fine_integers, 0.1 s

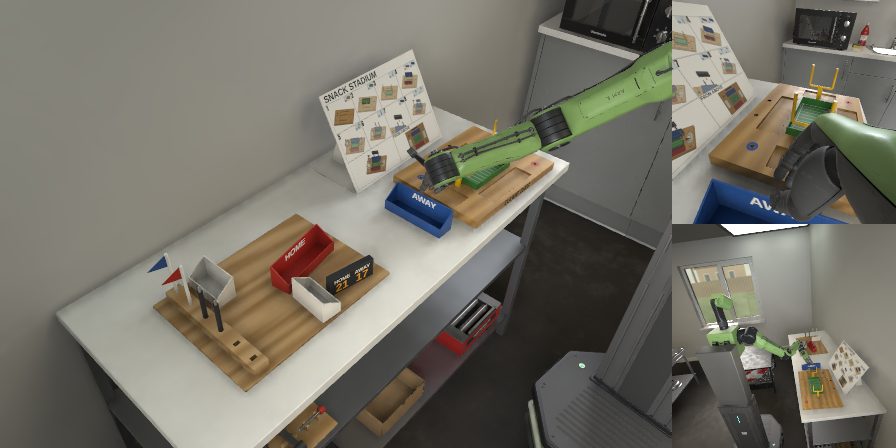R 327 -615 961, 3 -47 -88, -99 -11 3, 12, tips 15 34 124, 21 60 125, 4 61 125, -13 62 121. Base. Camera 1325 203 1917, -48 -58 -65, -77 64 0
32706,-61540,96101,20564,-18265,4941,1173,1471,3377,12401,2088,6018,12526,430,6083,12531,-1295,6162,12113,0,0,0

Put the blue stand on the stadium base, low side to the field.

32745,-61518,95785,20581,-18306,4944,1217,1477,3347,12409,2083,6014,12585,431,6135,12470,-1297,6157,12115,-3,0,-1
